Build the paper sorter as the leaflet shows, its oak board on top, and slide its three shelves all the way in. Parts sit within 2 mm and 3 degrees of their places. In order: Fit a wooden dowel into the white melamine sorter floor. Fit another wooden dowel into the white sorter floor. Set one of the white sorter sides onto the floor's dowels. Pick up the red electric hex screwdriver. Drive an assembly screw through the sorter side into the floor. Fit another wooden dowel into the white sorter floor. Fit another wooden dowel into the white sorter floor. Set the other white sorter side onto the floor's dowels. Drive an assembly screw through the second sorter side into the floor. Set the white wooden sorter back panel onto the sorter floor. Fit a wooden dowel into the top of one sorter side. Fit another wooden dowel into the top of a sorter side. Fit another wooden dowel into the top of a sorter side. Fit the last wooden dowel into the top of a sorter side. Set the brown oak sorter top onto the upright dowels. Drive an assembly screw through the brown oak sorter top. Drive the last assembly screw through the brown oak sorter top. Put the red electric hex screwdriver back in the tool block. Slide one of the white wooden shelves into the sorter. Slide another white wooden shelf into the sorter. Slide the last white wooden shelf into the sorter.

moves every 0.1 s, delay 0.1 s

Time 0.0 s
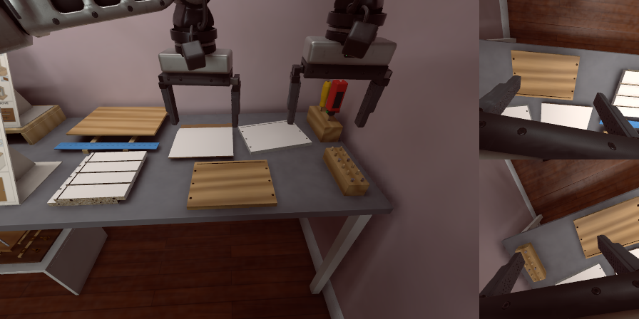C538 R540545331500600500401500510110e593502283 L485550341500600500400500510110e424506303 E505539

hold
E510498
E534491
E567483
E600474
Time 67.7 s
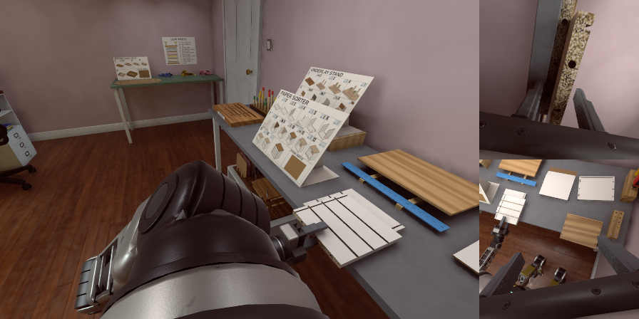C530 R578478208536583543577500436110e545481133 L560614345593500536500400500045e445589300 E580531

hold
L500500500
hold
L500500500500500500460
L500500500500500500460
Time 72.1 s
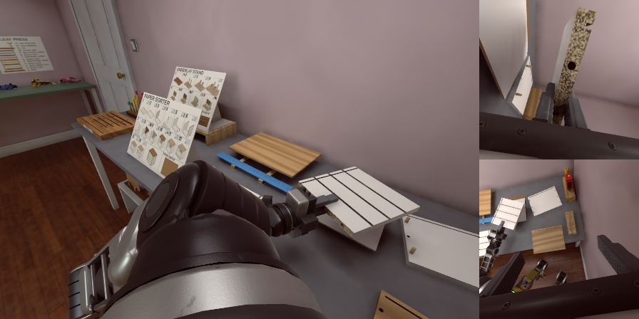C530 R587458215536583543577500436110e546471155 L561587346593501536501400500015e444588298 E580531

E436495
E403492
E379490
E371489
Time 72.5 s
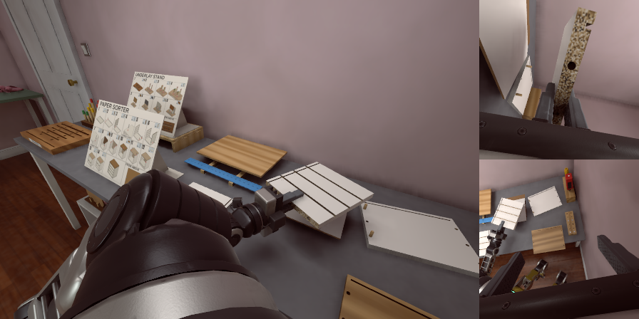C529 R587458234526583550589500454110e561472166 L534587356583501555500400500015e430589284 E567530

E379490
E403492
E439495
hold
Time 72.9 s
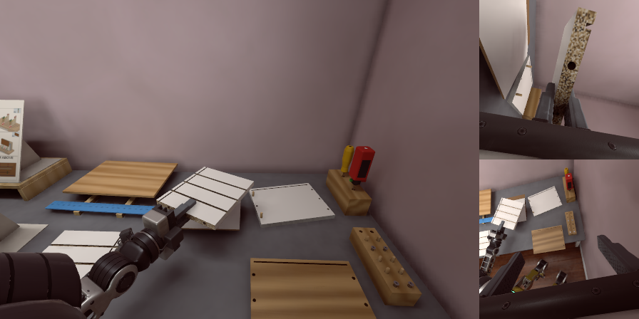C526 R572459276498583556600500504110e583473204 L466588355545501589500400500015e411590241 E537527

hold
hold
hold
hold
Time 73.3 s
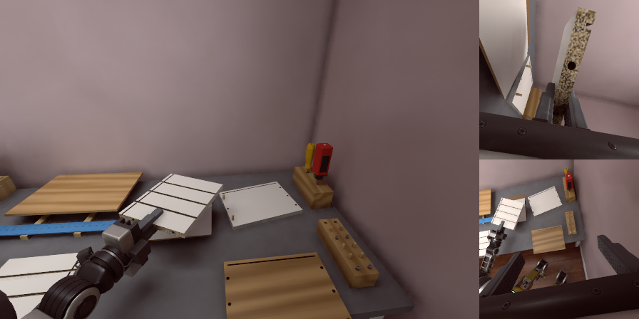C526 R567460283492583556599500515110e585473213 L452588351535501594500400500015e410590231 E531527

hold
L502495500504501498500
L504490502507501496500
L510482508513502494500
L518473514518505492500
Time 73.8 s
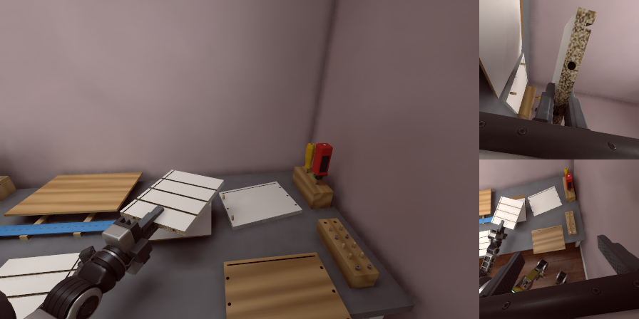C526 R567460283492583556599500515110e585473213 L454586352536493593496400494015e410590232 E531527

L528465516522509491500
L535461516524513492500
L542460513523516494500
L546461509522519496500
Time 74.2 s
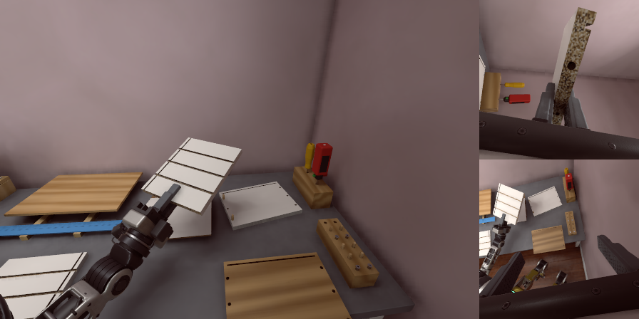C526 R567460283492583556599500515110e585473213 L467571359547460579481408464015e408594248 E531527

L548465504520521498500
L550469500518522501500e493481565
L550474497516523505500e496475563
L549479495514524508500e501472560
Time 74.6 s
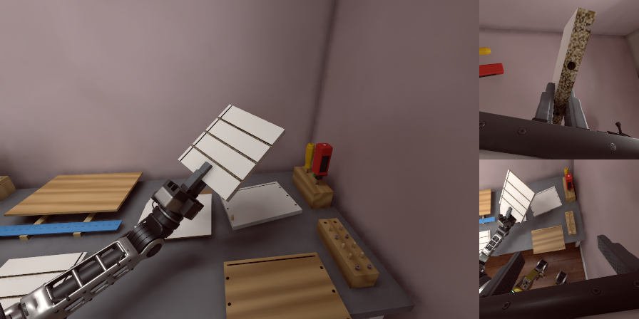C526 R566460283492583556599500515110e585473213 L488557360567441545466421449015e405590276 E531527

L547485493512524511500e505470554
L545490493510523513500e510470549
L541496494508521516500
L537501496506519518500
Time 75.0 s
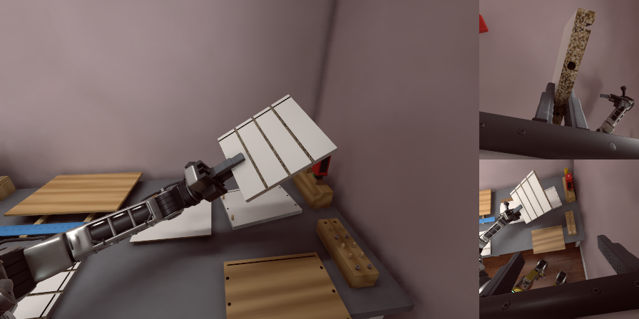C526 R567460283492583556599500515110e585473213 L508552356587451507461423449015e407576300 E531527

L532505498503518520500
L527507500502516522500
L521510504501513524500
L516511507500510525500
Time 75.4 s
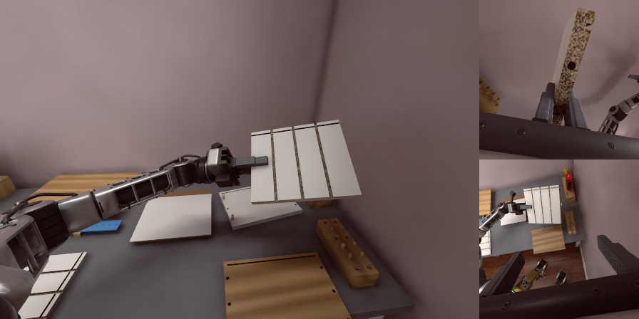C526 R567460283492583556599500514110e585473213 L520555356597484480476416452015e415564315 E531527

L510512511498507526500
L505511513498504526500
L500511516497501526500
L495510518497499526500
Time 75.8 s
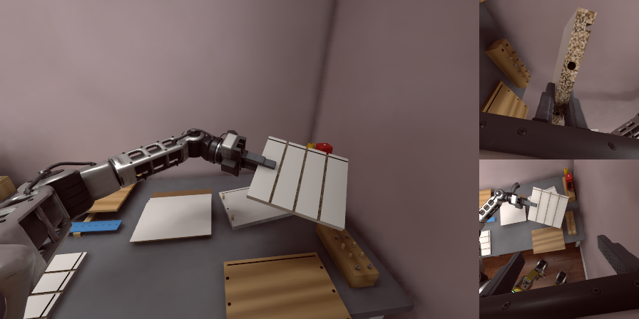C526 R567460283492583556599500515110e585473213 L524561360592524470508411455015e423554323 E531527

L490508521497497526500
L487506522497495526500
L483504523497492526500
L480501524497489525500
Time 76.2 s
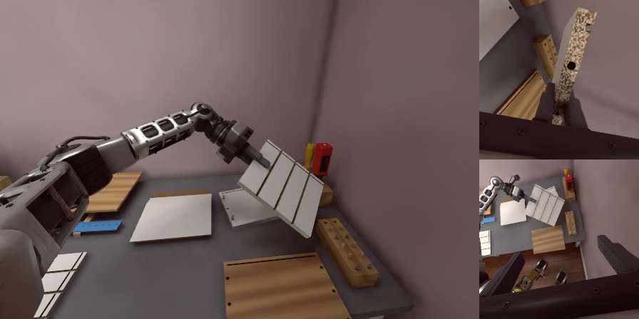C526 R567460283492583556599500515110e585473213 L519566370576559473547422459015e431544329 E531527

L478499524498487524500
L477498523498486523500
L476497522498484522500
L475497520499483522500
